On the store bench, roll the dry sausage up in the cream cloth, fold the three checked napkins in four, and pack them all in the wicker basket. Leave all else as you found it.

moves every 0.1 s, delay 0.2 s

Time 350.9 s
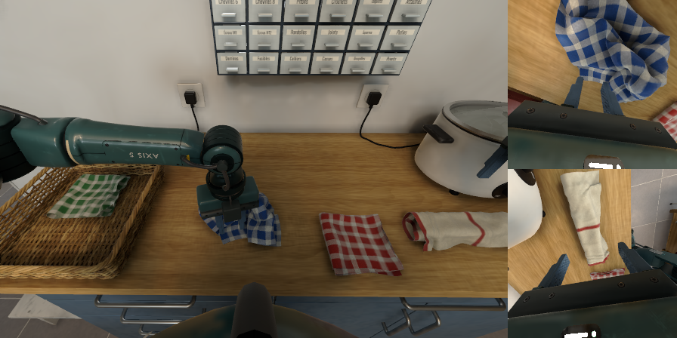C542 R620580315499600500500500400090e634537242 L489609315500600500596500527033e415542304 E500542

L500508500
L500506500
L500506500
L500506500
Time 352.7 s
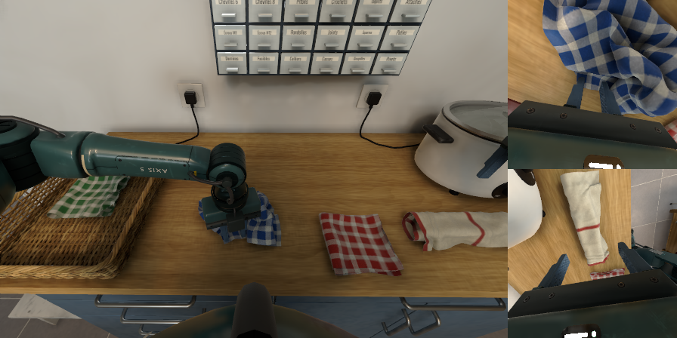C542 R619580315499600500500500400090e634537242 L490615315500600500596500529029e416546304 E500542

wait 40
L500502500500500500495
hold
hold
hold
L500502499499500500495
hold
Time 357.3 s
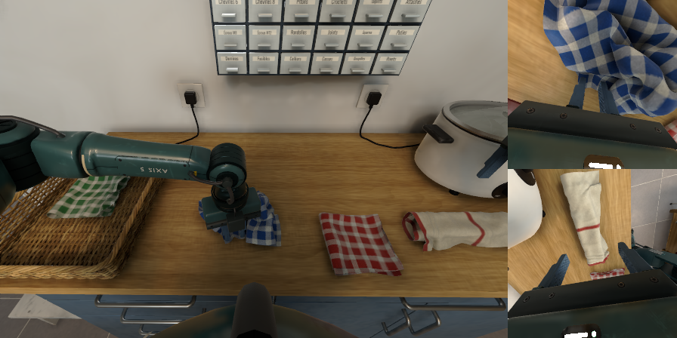C542 R619580315499600500500500400090e634537242 L490615315499600500596500529024e416546304 E500542

hold
hold
L500502500500500500495
hold
hold
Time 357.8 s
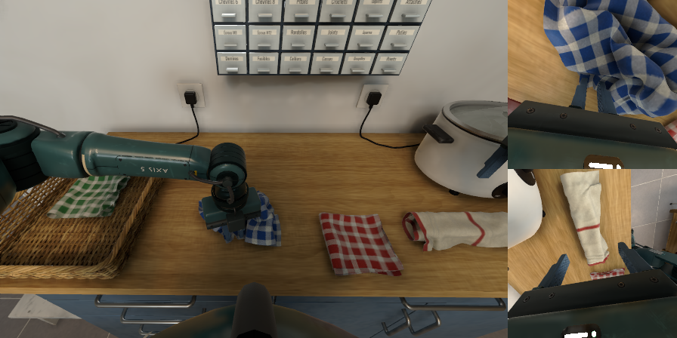C542 R619580315499600500500500400090e634537242 L490615315499600500596501529019e416546304 E500542

hold
L500502500500500500495
hold
L500502499
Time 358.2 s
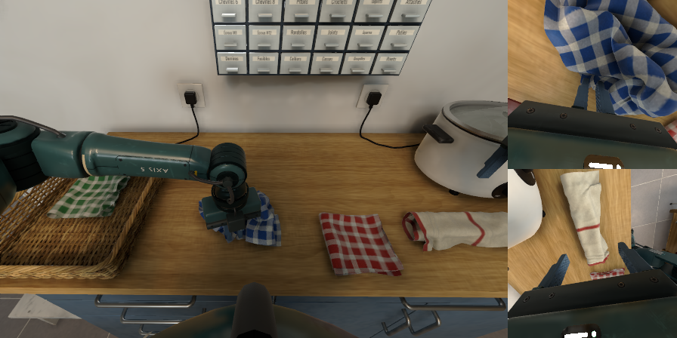C542 R619580315499600500500500400090e634537242 L490615315499600500596501529009e416546304 E500542

hold
L500502499499501499497
hold
L500502500500500500505
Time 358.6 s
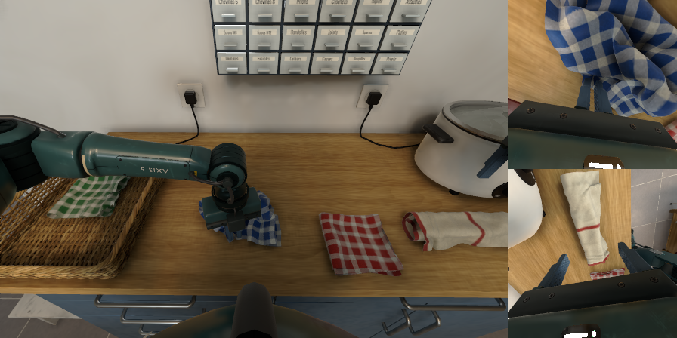C542 R619580315499600500500500400090e634537242 L490615315500600500596500529002e416546304 E500542

hold
L500502499500500500495
hold
hold
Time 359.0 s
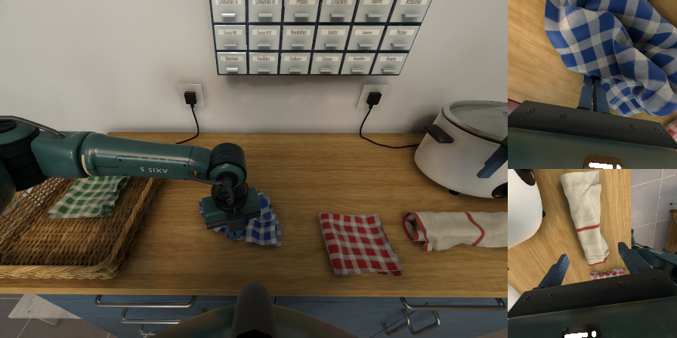C542 R619580315499600500500500400090e634537242 L490615315500600500596500529003e416546304 E500542

hold
L500502500499500500500
hold
hold
hold
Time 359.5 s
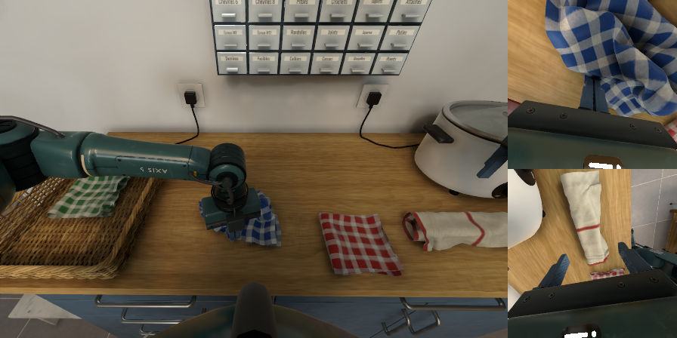C542 R619580315499600500500500400090e634537242 L490615315500600500596500529001e416546304 E500542

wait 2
R486501499500493500494 L497496499500502500500
R472502499500486499489 L495489498500503500500
R467502499500483499500 L494485497500503500500
R468502498500483500493 L494484498500504500500
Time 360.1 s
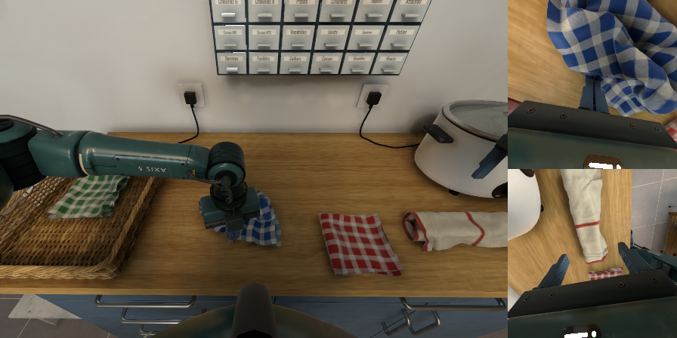C542 R614581315500600500510500400082e634536243 L489613314500600500596500527001e414544304 E500542

R468502498500483500500 L494485498500504500500
R468502499500483500495e497492510 L493487498499504500500
R467502499500482500500 L491488498499504500500
R468501498500483500495 L490489497500504500500
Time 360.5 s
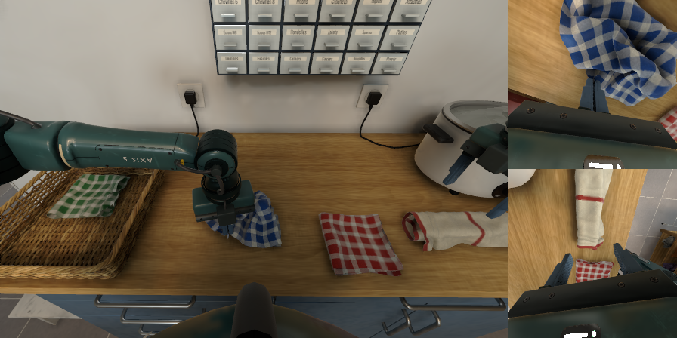C542 R599581314500600500535500407070e633534247 L486606313500600500598500521001e411541302 E500542

R468502498499483501500 L488491497500504500500
R468502498499483501495 L488492497500504500500
R467503498500483500500 L487492498500504501500
R468503499500483500496 L487491498500504501500
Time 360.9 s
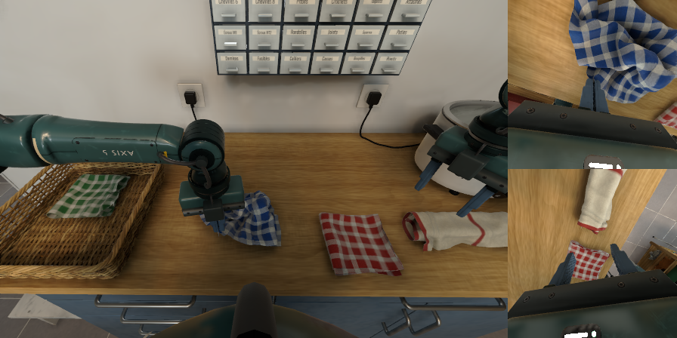C542 R587582313500600499556499417060e631532252 L481602313500600500599500516001e407539301 E500542

R468504499500483500500 L488492498500504500500
R467504499500483500495e490491521 L488493498500504500500
R467505499500483500500e488490522 L487495498500503500500
R468505499500483501496e487492522 L487496498500503500500e489495492
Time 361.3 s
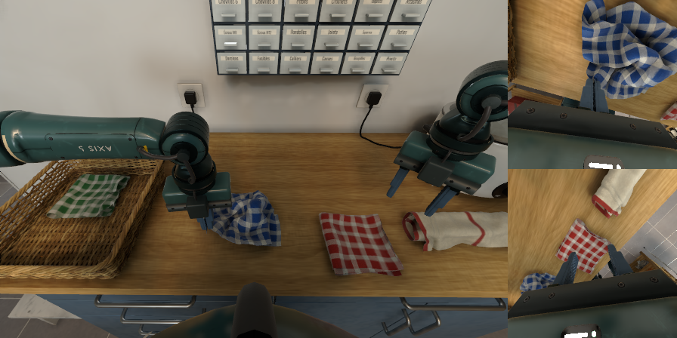C542 R573583312501600500576499435051e628530261 L476599312500600500600500510001e402537298 E500542

R468506499500483501500 L488497498
R468506500500483500495 L488497499499502500500
R468506500500483500500 L488498499499503500500
R468505499500483500496 L488498499500503500500
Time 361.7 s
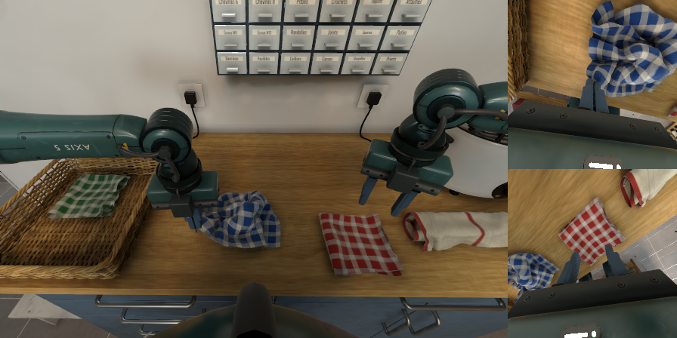C542 R559586312500600499590499456042e622526271 L470597311500600500600501506001e397536294 E500542

R467506499500483501500 L488498498
R468506499500483501495e479496522 L487498499500502500500
R468506499500483500500 L488498499500503500500
R470505499500485500500 L489498499
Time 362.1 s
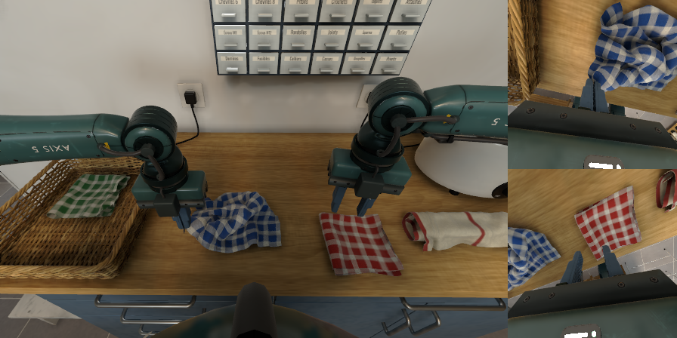C542 R544588312500600499598500481033e614525282 L465596310500600500600500503001e393536291 E500542

R481503499500491500500 L493498499500501500500
hold
hold
hold
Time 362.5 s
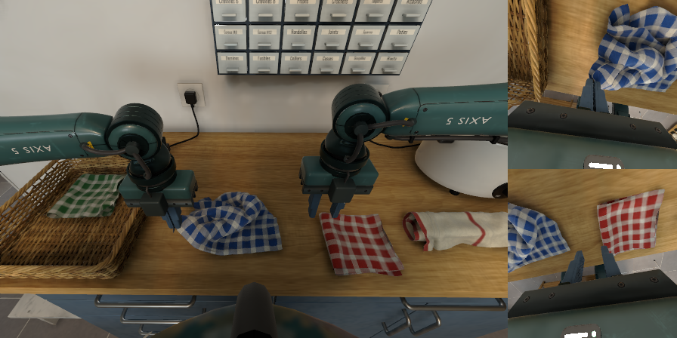C542 R534590311501600499600499499033e605524290 L461595310500600500600500500001e389535287 E500542

hold
hold
hold
R501500500
hold
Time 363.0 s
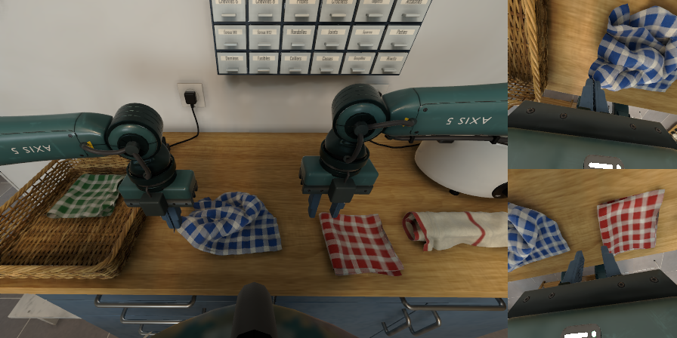C542 R534590311501600500600499499033e605524290 L461595310500600500600500500001e389535287 E500542

hold
hold
R489507498500499500500
R477514496500498500500
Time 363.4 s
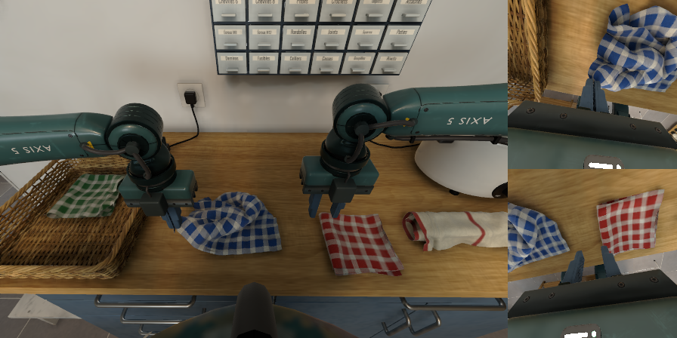C542 R535590311501600499600499499033e605524290 L461595310500600500600500500001e389535287 E500542

R473517495500497500500
R473517496
R474517495500498501500 L500500500
R474517495500497500500e476504514
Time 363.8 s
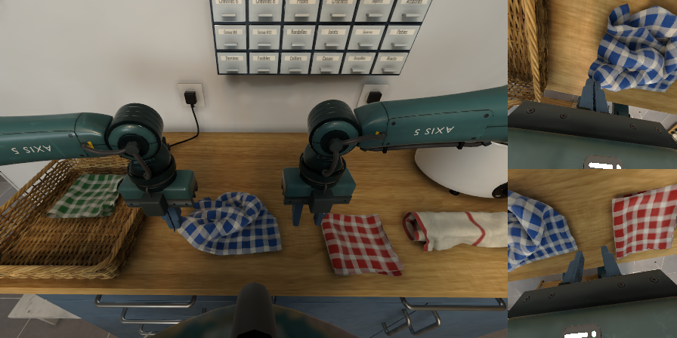C542 R525596310501600499600499502033e599526295 L461595310500600500600500500001e389535287 E500542

R474517495
R475517496501498500500
R483516496
R491515498
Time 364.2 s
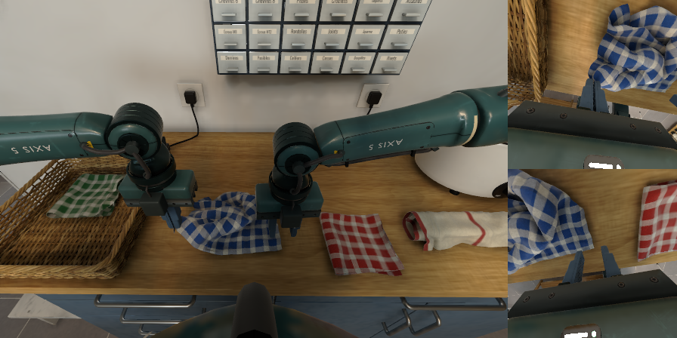C542 R514603308501600500600499505033e587528302 L461595310500600500600500500001e389535287 E500542

R494515499
R495514499
R497510499
R499507500
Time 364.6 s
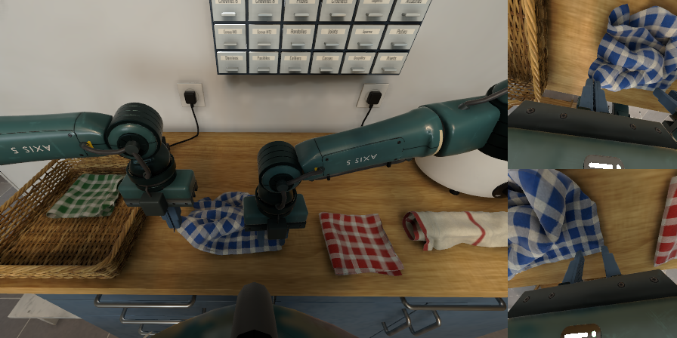C542 R510610307501600500600499506033e581532305 L461595310500600500600500500001e389535287 E500542

R500506500
R500506500
R500506500
R500506500
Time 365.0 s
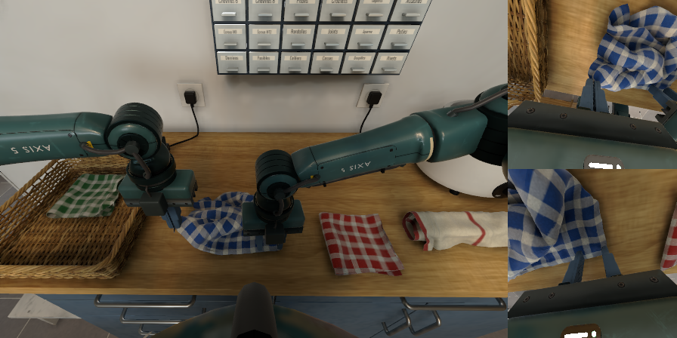C542 R509613306501600500600499506033e580534305 L461595310500600500600500500001e389535287 E500542

hold
R500501500
hold
hold
R500502500
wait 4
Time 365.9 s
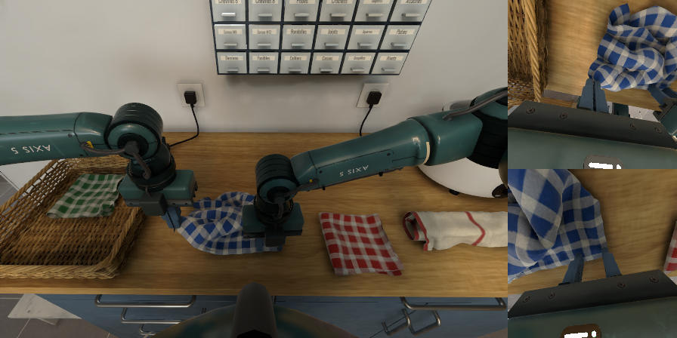C542 R509615307500600500600500506033e580536305 L461595310500600500600500500001e389535287 E500542

hold
hold
R500503500500500500496
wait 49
R501503500499500500495
hold
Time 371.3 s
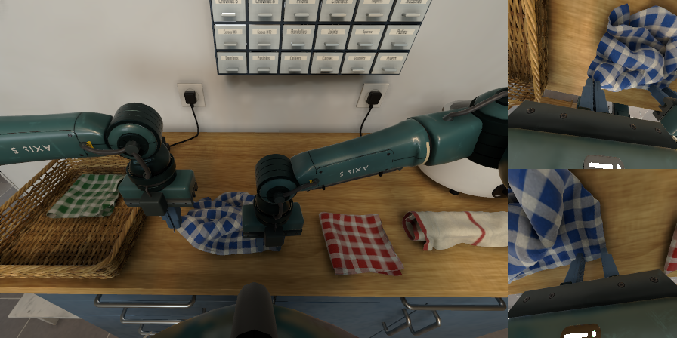C542 R509615307500600500600500506029e580536305 L461595310500600500600500500001e389535287 E500542

hold
hold
R500503500500500500495
hold
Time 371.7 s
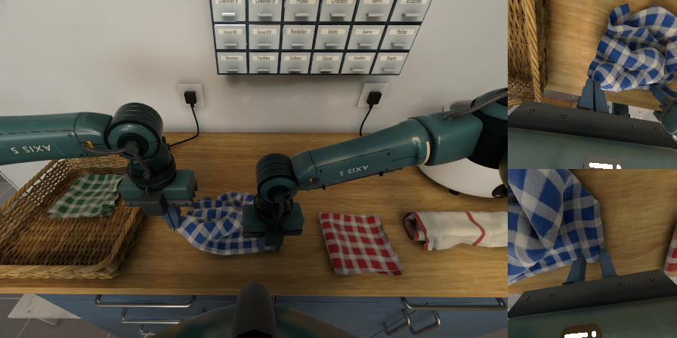C542 R509615307500600500600500506024e580536305 L461595310500600500600500500001e389535287 E500542

hold
hold
R501503500500500500495
hold
hold
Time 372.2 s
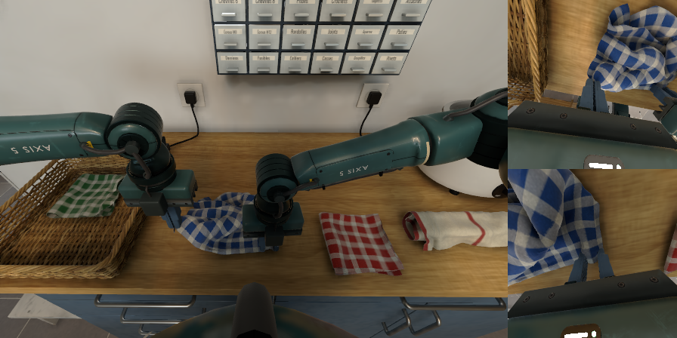C542 R509615307500600500600500506015e580536305 L461595310500600500600500500001e389535287 E500542

hold
R501503500500500500495
hold
hold
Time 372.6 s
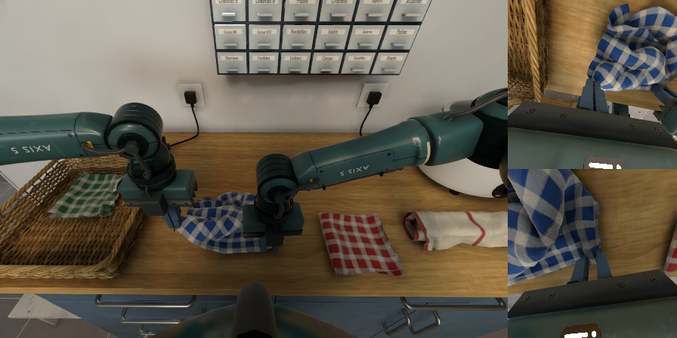C542 R509615307500600500600500506010e580536305 L461595310500600500600500500001e389535287 E500542

hold
R500503500500500499497
hold
R501503499499500500505
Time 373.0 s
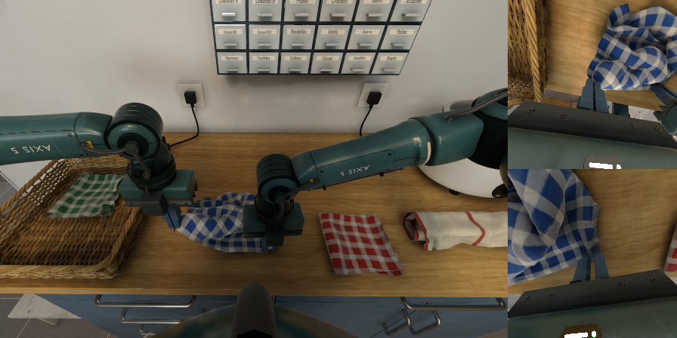C542 R509615307500600500600500506004e580536305 L461595310500600500600500500001e389535287 E500542

hold
R501502500500500500495
hold
hold
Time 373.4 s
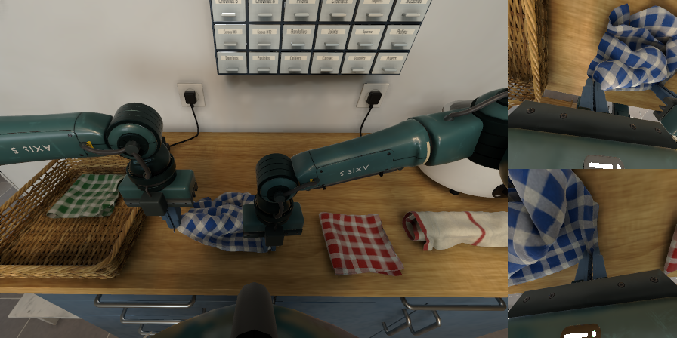C542 R509615307500600500600500506004e580536305 L461595310500600500600500500001e389535287 E500542

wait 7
R502495500500501500500 L501500500
R504488500 L503500500
R504484501500502500500 L504500500
R504483501 L504500500
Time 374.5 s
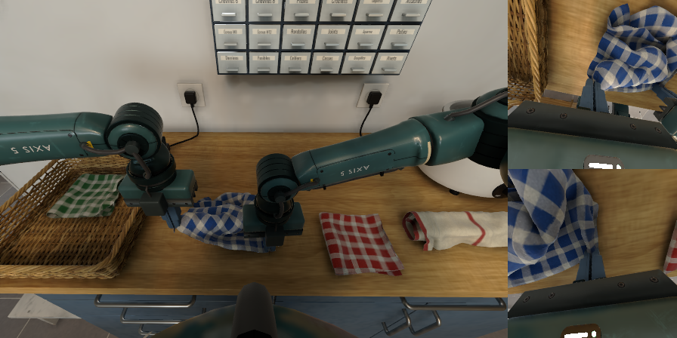C542 R510614307500600500600500506002e581535305 L461595310500600500600500500001e389535288 E500542

R504483501 L504500500
R505484501500501499500 L505500500
R506485501500502500500 L506500500
R507484502500502500500 L506500499
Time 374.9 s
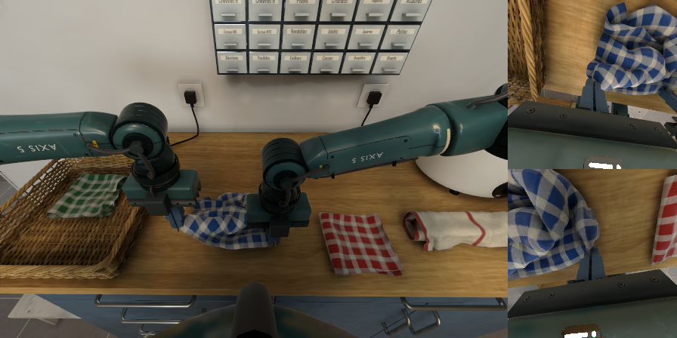C542 R511607307500600500600500504002e583532304 L463595310500600500600500500001e390535289 E500542

R508485503499502500500e508489495 L507500499
R508485503 L507499499
R508485503500502500500 L507499499
R508486502 L507499499
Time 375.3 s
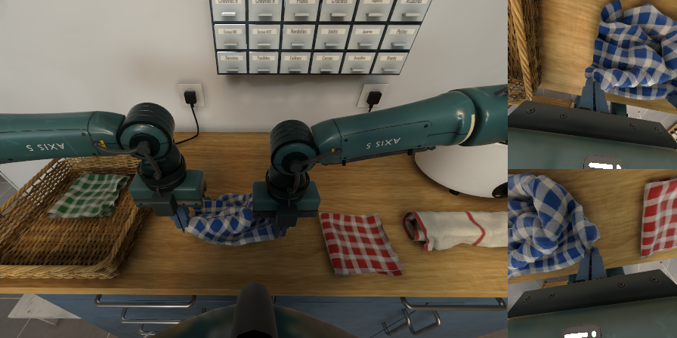C542 R515600308500600500600500501002e588527301 L466595310500600500600500500001e393535291 E500542

R505492501 L505500499
hold
hold
hold
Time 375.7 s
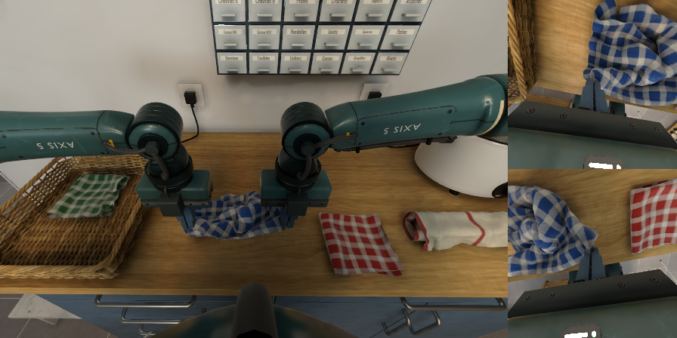C542 R517595309500600500600500499002e590525300 L468595309500600500600500500001e395535292 E500542

R500500500
hold
hold
hold
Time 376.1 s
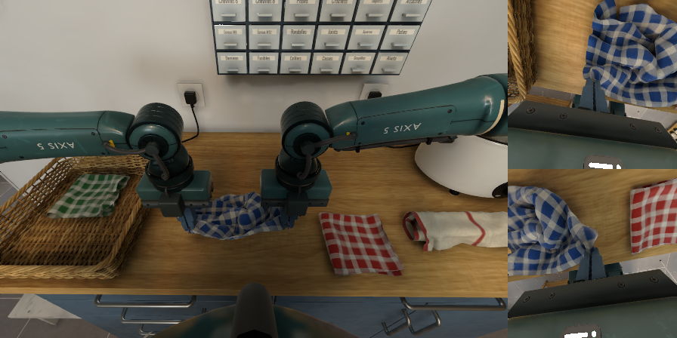C542 R517595309500600500600500500002e590525300 L469595309500600500600500500001e395535292 E500542

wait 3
R500490500 L498490500
R500480500 L495481500
R500476500 L494477499e497487495
R499477500 L495477499e496487495
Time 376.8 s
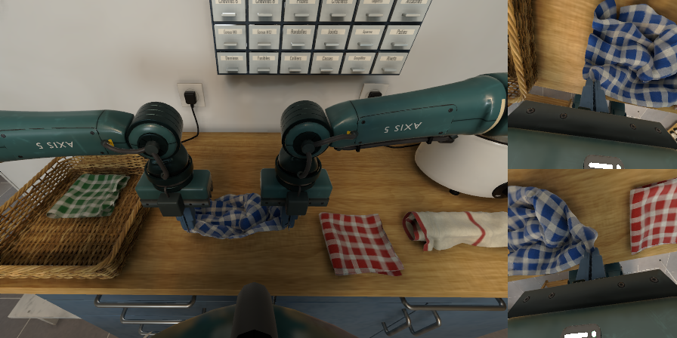C542 R517593309500600500600500500002e590524299 L468593309500600500600500500001e394534292 E500542

R500477499 L496476499e496488495
R500476499 L496476499
R500474499501500500500 L497474499501500500500
R499472499502500500500 L498473499502500500500
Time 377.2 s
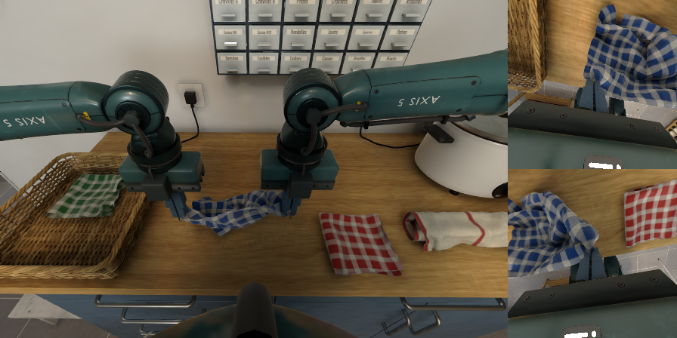C542 R517582309500600500600500500002e591518298 L466581309500600500600500500001e392528289 E500542

R500471498502500500500 L499472498502500501500
R500470498502500500500e500483493 L500470498502500501500
R500470498502500500500e499482492 L501470498502501500500
R500470497502500499500 L500470498502501500500
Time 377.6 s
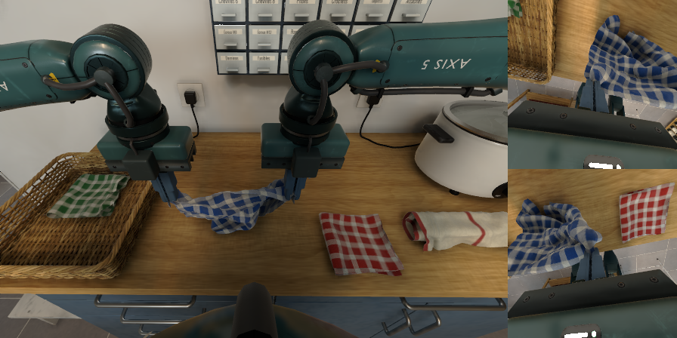C542 R517571308500600502600500500002e591514296 L465571308500600502600500500001e392524288 E500542

R500470497502500499500 L500470497502500500500
R500470497502500500500 L500470497503500500500e502483495
R500470496502500500500 L500470497503500500500e503483495
R500470496503501500500 L500470496502500500500e503485496
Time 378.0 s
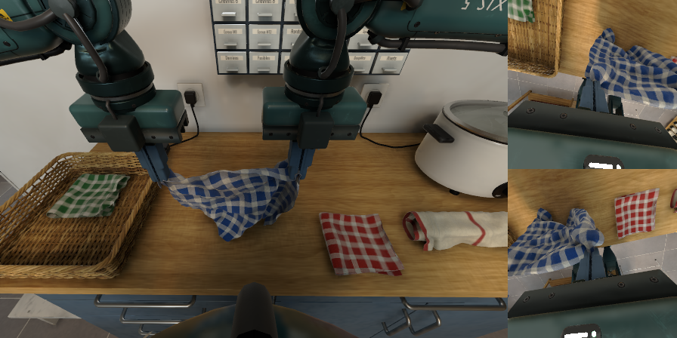C542 R517557307501600505600499500002e591507293 L465557307500600505600500500001e393518287 E500542

R500471496 L500471496502500500500e503483494
R500473496502500500500 L500473497502500500500e503478490
R500482497 L500483498e502484491
hold
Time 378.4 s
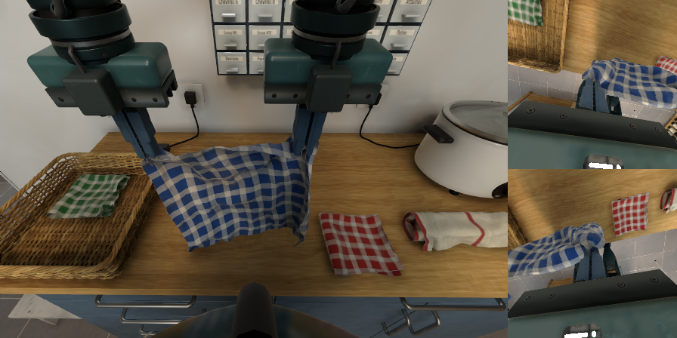C542 R517543305500600509600500499002e590499289 L465543305500600510600500500001e394508283 E500542

R500500501 L500500501
hold
hold
hold
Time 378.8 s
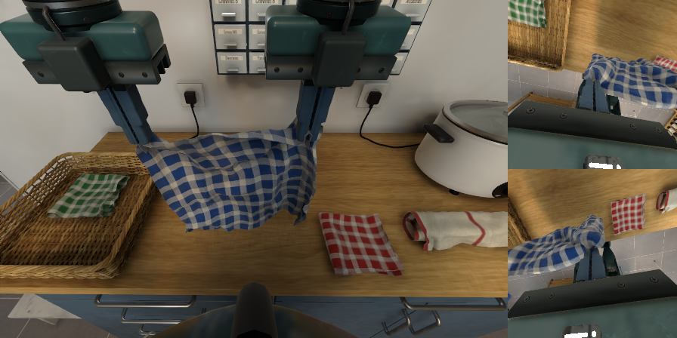C542 R517540305500599510600500499002e589499288 L465539305500600510600500500001e394506282 E500542

hold
hold
hold
hold
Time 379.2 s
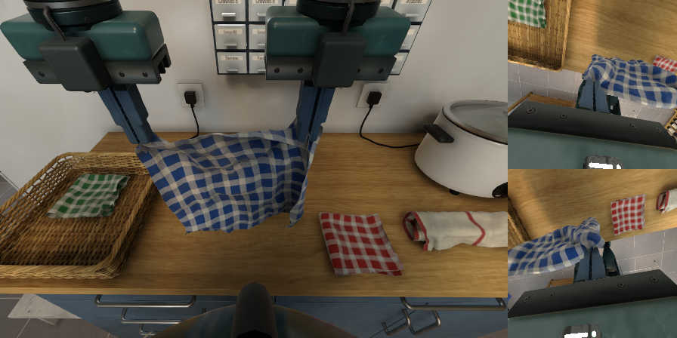C542 R517540305500599510600500499002e589499288 L465540305500599510600500500001e394507282 E500542

hold
hold
hold
hold
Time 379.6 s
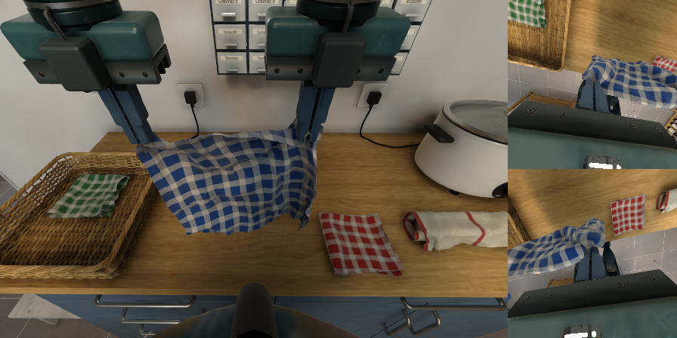C542 R517540305500599510600500499002e589499288 L465540305500599510600500500001e394507282 E500542

hold
hold
hold
hold
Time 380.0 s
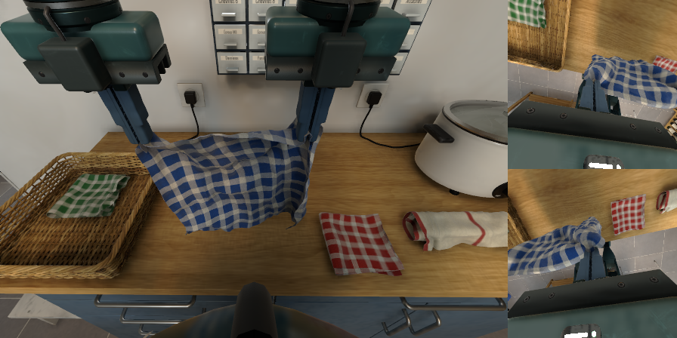C542 R517540305500599510600500499002e590499288 L465540305500599510600500500001e394507282 E500542

hold
hold
hold
hold
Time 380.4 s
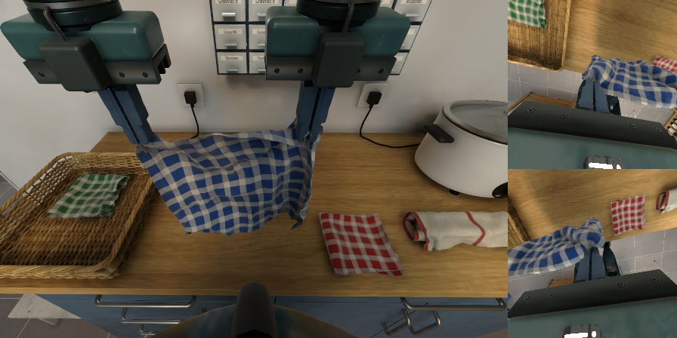C542 R517540305500599510600500499002e590499288 L465540305500599510600500500001e394507282 E500542

hold
hold
hold
hold
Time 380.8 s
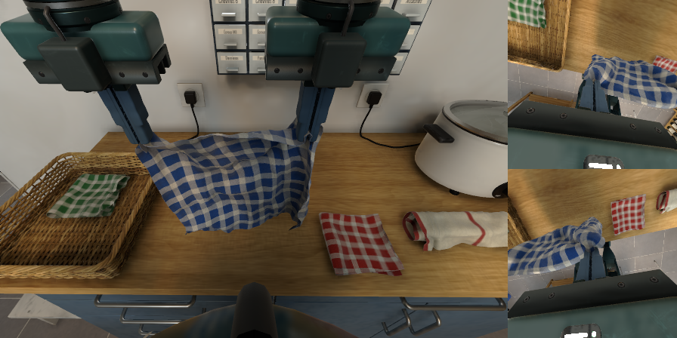C542 R517540305500599510600500499002e590499288 L465540305500599510600500500001e394507282 E500542

hold
hold
hold
R500504499499493500500 L500502499499501500500
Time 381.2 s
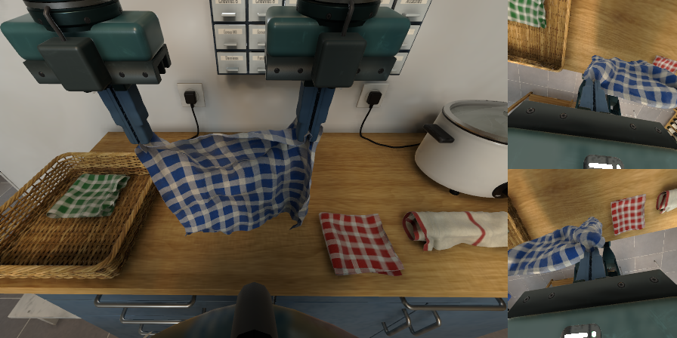C542 R517540305500599510600500499002e589499288 L465540305500599510600500500001e394507282 E500542

R499508498498486499500 L499504497498502500500
R499510498498483499500 L499506497498502500500
R499510497498483499500 L499506497498502500500
R500509497498482499500 L500505497498502500500
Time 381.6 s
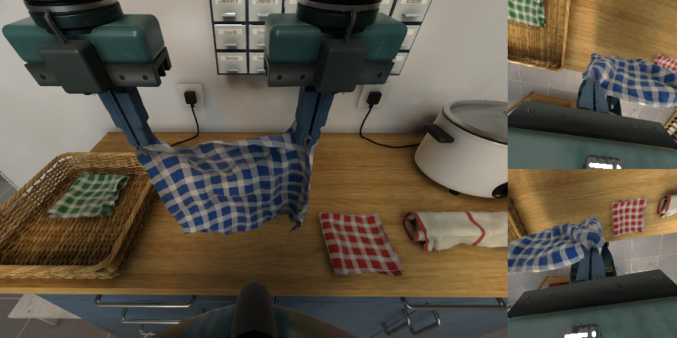C542 R517541305500600509600499510002e590501289 L465540305500600509600500498001e394507282 E500542

R500509497498482499500 L500504497497502500500
R500510497498483499500e501506503 L499505497497502501500
R500510498498483499500 L499505497498502501500
R500509497498483499500 L499505497498502500500
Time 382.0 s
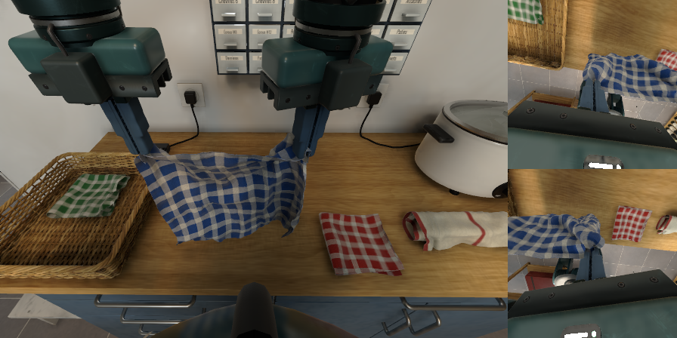C542 R516546303499600505593499536002e590505292 L465543303500600505600500496001e394509283 E500542

R500509497498483499500 L499505497498502500500
R500509497498483499500 L499505497498502500500
R500509497498484499500 L499505498498502500500
R500506499499490499500 L499503499
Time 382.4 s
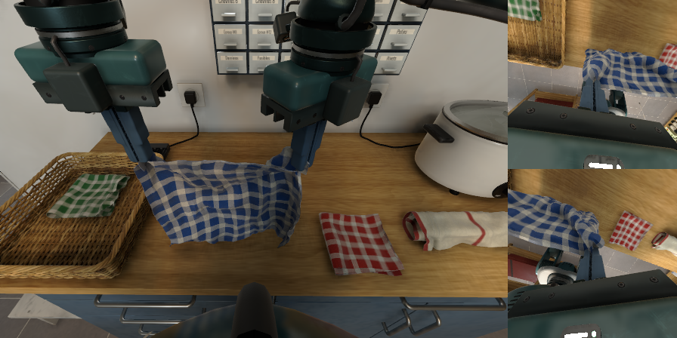C542 R516550302499600502581499559002e590508294 L464545302500600502600500493001e393510283 E500542

hold
R501500500
hold
hold
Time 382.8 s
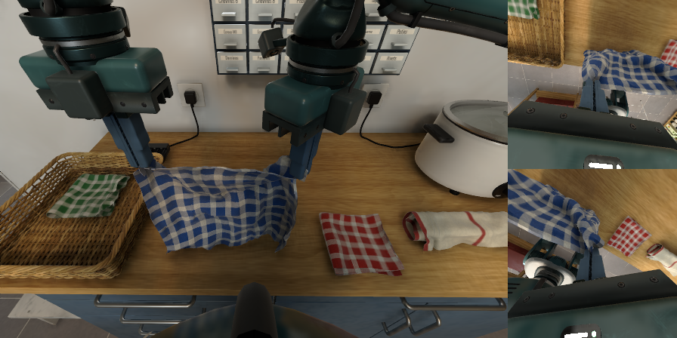C542 R516552301500600500571500571002e590511295 L464546301500600500600500491001e393511283 E500542

hold
hold
hold
hold
